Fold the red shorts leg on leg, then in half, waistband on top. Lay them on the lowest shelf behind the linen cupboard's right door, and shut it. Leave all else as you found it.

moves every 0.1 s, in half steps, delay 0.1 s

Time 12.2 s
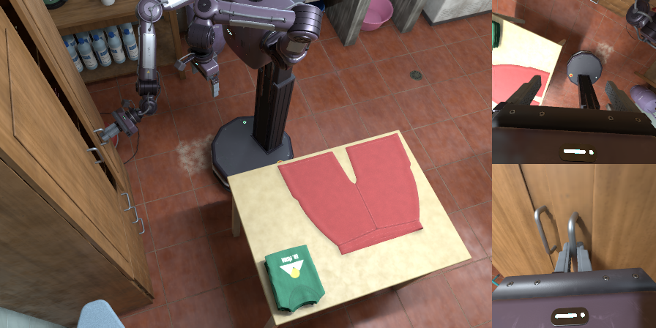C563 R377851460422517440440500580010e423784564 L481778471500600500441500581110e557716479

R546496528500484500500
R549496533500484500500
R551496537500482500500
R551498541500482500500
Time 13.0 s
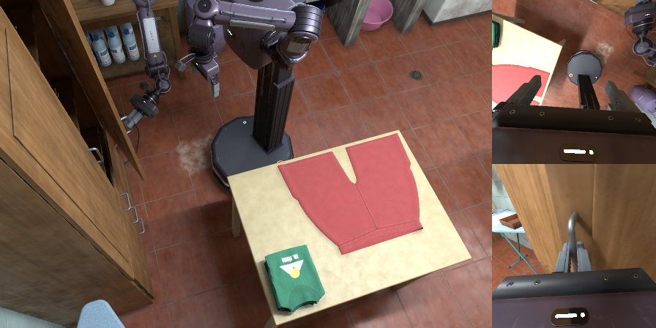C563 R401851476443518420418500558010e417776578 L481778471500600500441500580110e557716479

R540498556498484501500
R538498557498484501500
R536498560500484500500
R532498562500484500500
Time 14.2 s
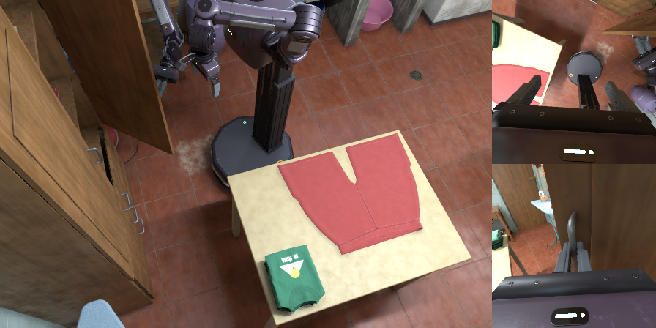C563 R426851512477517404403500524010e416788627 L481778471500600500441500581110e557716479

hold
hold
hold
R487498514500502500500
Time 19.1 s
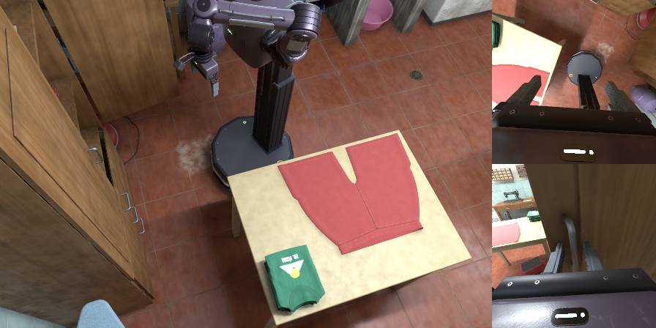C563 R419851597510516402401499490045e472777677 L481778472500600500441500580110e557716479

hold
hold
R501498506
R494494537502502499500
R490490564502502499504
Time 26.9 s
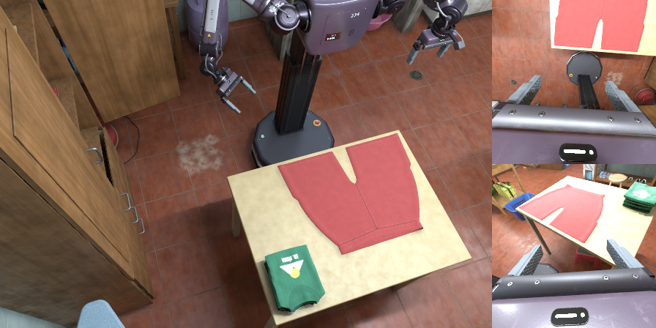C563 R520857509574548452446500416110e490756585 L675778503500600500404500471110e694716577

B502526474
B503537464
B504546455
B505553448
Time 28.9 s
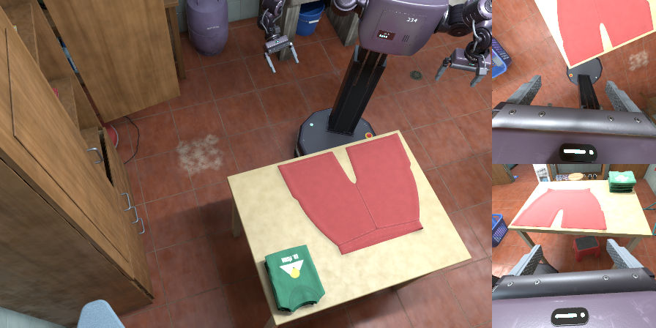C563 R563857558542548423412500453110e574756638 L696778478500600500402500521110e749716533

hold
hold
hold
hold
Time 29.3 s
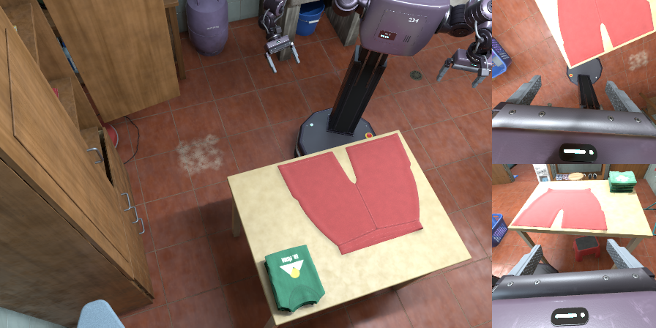C563 R564857557542548423412500452110e574756638 L697778478500600500402500521110e749716533

R503500501 L504502503
R505508502e500510500 L505510502e500510500
R505520502e500524500 L505522502e498524501
R503532501e500536500 L504534503e497536499
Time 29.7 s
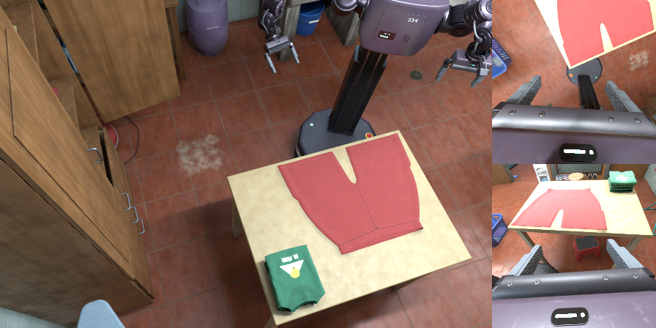C563 R564859557542548423412500452110e574758638 L697780478500600500402500521110e749718533

R501544502e497544499 L501544502e501542497
R501552502e492550497 L501552502e506546495
R501546502e495546498 L504546503e504544495
R503540501e500542500 L505540502e502542499
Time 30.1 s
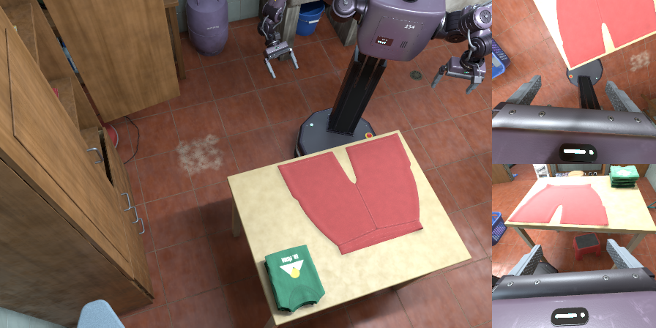C563 R564868557542548423412500452110e573766637 L697789478500600500402500521110e750726533

R504538503e500540500 L505538502e498540501
R504538503e500540500 L504540503e498540501
R503538501e500540500 L502540504e499540498
R501538502e500542500 L501540502e499540498
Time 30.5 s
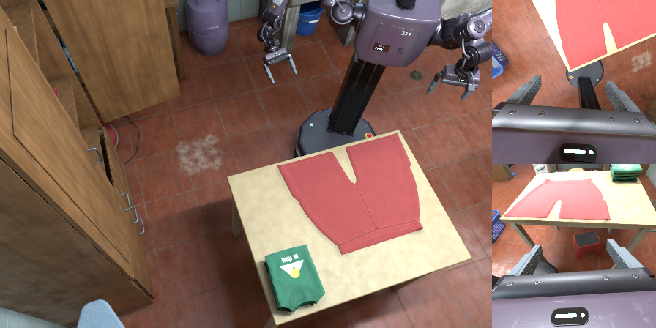C563 R564877557542548423412500453110e573775637 L697798478500600500402500521110e750735533

R501538502e500540500 L503538501e499540498
R503538501e500540500 L504538503e498540501
R503538501e500540500 L504538503e498540501
R503538501e500540500 L504540503e498540501
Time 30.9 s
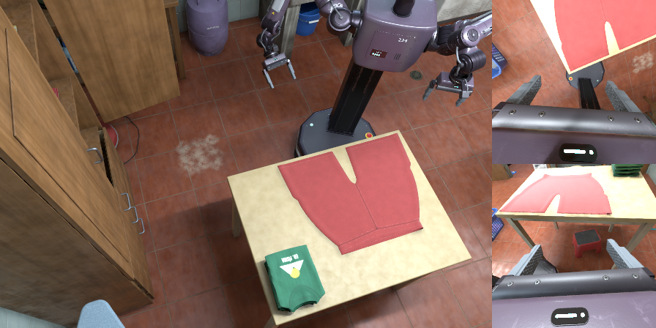C563 R564886557542548423412500452110e573784637 L697807478500600500402500521110e750744532

R503538501e500540500 L503540501e499540498
R503536501e500538500 L503536501e497538499
R501528502e505532502 L503528501e493534504
R501516502e507522501 L504516503e492524506
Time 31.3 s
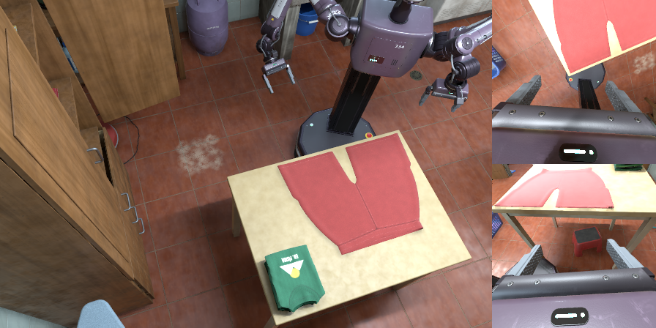C563 R564896557542548423412500453110e573795638 L697817478500600500402500521110e749755533

hold
hold
hold
R503500501
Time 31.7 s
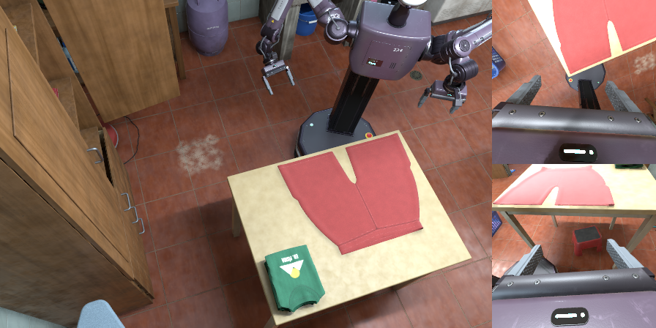C563 R564897557542548423412500453110e574795638 L697818478500600500402500521110e749756534

hold
R503500492 L504504498
R503500467503502501500 L504514491498500501500
R504502444504504503496 L505522484498498501496
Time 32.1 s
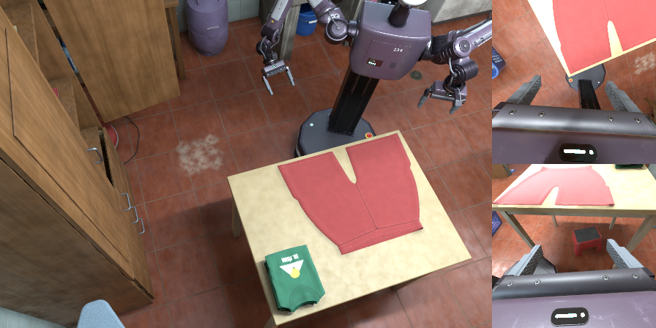C563 R564897557542548423412500453110e574796638 L697818477500600500402500521110e749756533

R509502435504504503500 L506524481496498500500
R508502433504504503494 L505526479496498500494
R510502432504504503500 L505526479496498502500
R510504432504504503497 L505528479496498502500
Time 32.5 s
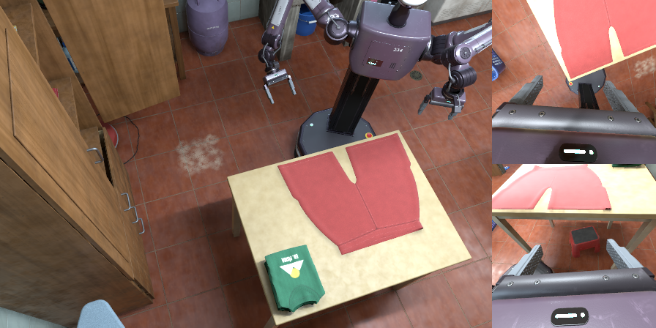C563 R565898543539551423411500455104e569800636 L698824473500600498402501519104e751758529

R514504432505504502500 L507528478496498500500
R516502431506504503500 L508530476496498500496
R516502431505504504500 L508532476496498500500
R519502432504504503495 L508532476496498500497e503510485
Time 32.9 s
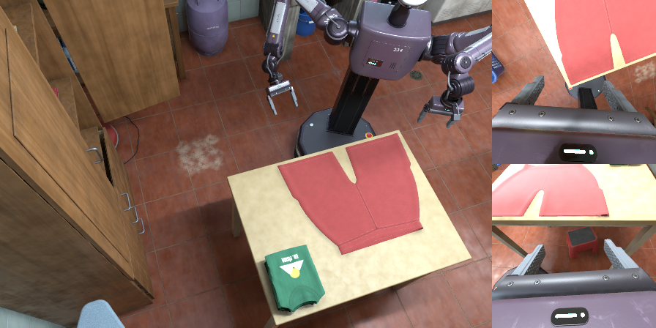C563 R567899527536554424409500457101e562805631 L698830468500600495402501518100e753761525

R520502431505504502500 L507532474496496500500e502512483
R521502433506506503497 L507534474494498501500e507518474
R521502433505506504500 L506534472495498503500e508520476
R522502434505504504497 L508534471496498502495e505520475
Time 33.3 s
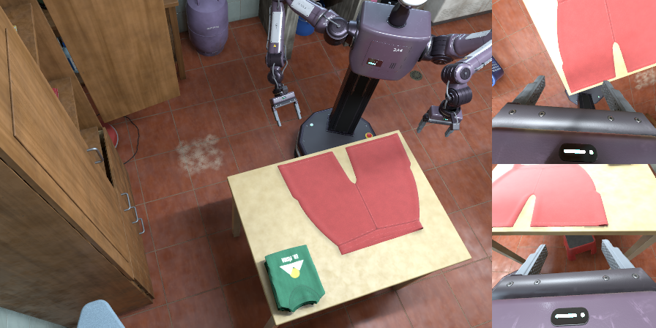C563 R571900511532558425408501461093e553812623 L699838461500600492401501516097e754764521

R522502439506504503500 L508536471496498500500e505524470
R525502440506502503496 L506536472494496501500e507526469
R535502441510496506500 L508536471494496501500e504524473
R546502445513490507495 L508536471494498501495
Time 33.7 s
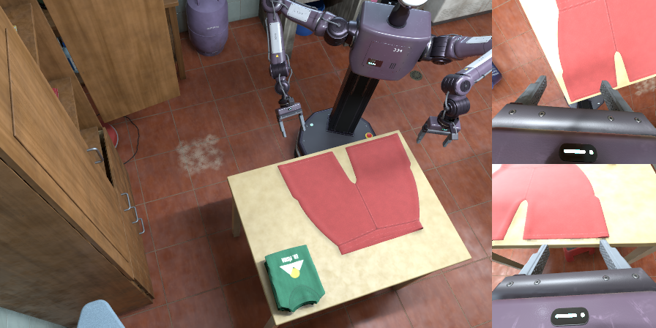C563 R576901497529562427407500463086e546818612 L700846455499599489401501514092e755769515

R561502448513488507500 L508536471494498501500
R572502451511488508496 L507536469496496500497
R585502456511488508500 L508538469496496500500e499528471
R592502461514490509495 L508538469494498501497e506536468
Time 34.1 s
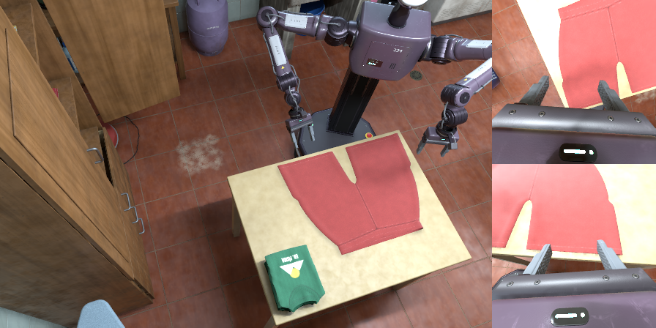C563 R588902484531570436411499455077e541824594 L701854448500599485401501511084e755773510

R601502465514490509500 L508538471494498501500e507538469
R605500472513488507496e509518378 L507538469494498501497e501534472
R605502481513488507500e520512379 L507538469494498501500e498530474
R604502489513488507496 L507536469494496501497e498532474
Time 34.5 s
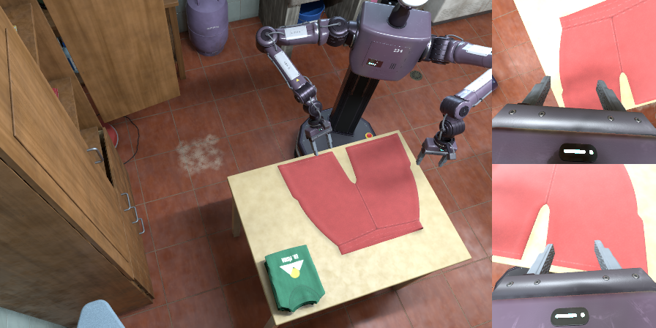C563 R613903476532579447415499447068e542830563 L703864439500598481400501509078e757782503

R600502498513488507500 L508536471e500540473
R595502505512488510496 L508538471496498500500e496538475
R587502516511488508500 L505538470494498501500e493532479
R580502524510490506500 L505536470494498501495e494530480
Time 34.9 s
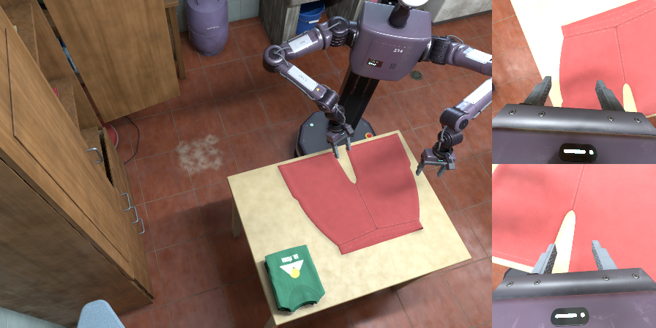C563 R632904475532584457420499440060e548831546 L704872433500597478400502507075e757788499

R576504528510494506500 L504536473494496501500e492530480
R574504529507494505500 L504536473494496501497e493530481
R572506530505494506500 L505536470e490532480
R570508531505496506497 L505534470496498500500e488532481
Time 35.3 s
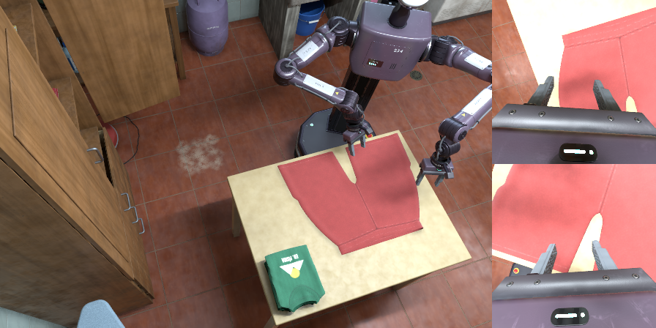C563 R649905480530588464424500435060e559832530 L705881426500596474400501505067e756795495

R570508531505496504500 L504534473494498501500
R570506531505496504496 L502534474494498501495
R570506531505496506500 L502532474496498500500e487530484
R569510534507496505500 L503530476496498500500e489538483
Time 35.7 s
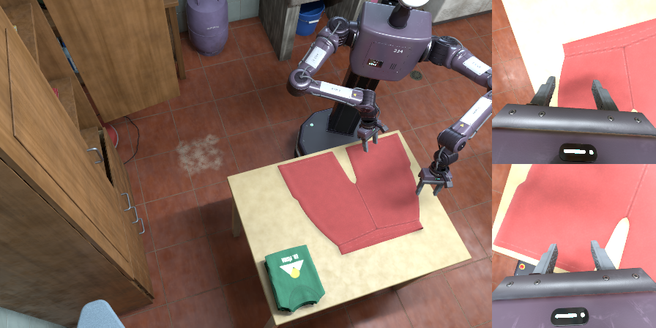C563 R665907486527591469426499433056e574833518 L706889419500596470400501503062e755801492

R568510535506496503500 L503530476496496500500e486528487
R568510535505496504500 L503530476496496500496
R564510537505496504500e575500475 L501528477494498501500
R561510536505496504497e577488478 L502528478
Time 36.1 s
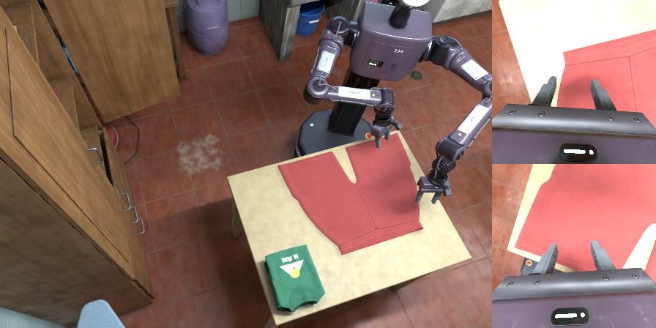C563 R681909493524593474428499431056e591835510 L707896413500595468400501501058e752806489

R560508534505496504500e572490483 L502526478496498500500
R559508535504496503500e569492489 L502524478496498500496
R555510537504496503500e567498494 L501524481496498500500
R552508536504496503500e564502498 L502522483496498500500
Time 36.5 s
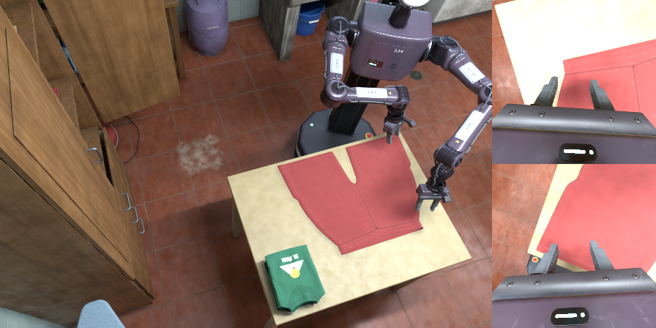C563 R694912501522595478430500428053e608833506 L708903407500594465400500500054e750810487

R550508535504498503500 L501522484
R540506529504498503500 L502516486498498501500
R520504517 L499508494
L498500501497500499497
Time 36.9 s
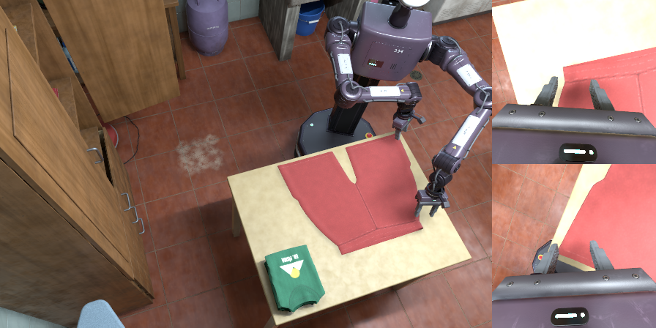C563 R705914508520596481432500427053e621834506 L708908403501593463400500498054e747814486

L497496504497500499497
L497496504500500500500
R499498503 L499496503500500500497
hold
